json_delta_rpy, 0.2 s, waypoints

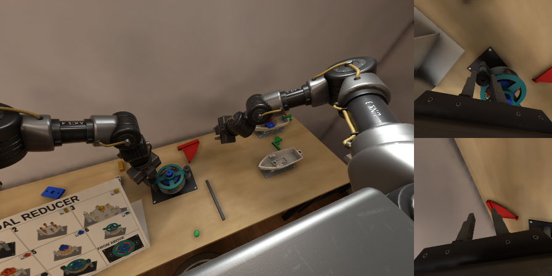R 601 -258 154, 62 16 -77, -78 16 -60, 37. L 495 72 108, 0 0 -100, 55 -83 0, 28. Base. Camera 124 -28 716, 62 -23 -75, -35 -94 0

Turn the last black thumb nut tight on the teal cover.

{"right": {"position": {"x": 0.0, "y": 0.3, "z": 0.5}}, "left": {"position": {"x": -0.6, "y": 0.2, "z": 0.0}, "rotation": {"roll": -0.5, "pitch": 0.1, "yaw": -30.5}, "grip": 0.00}}
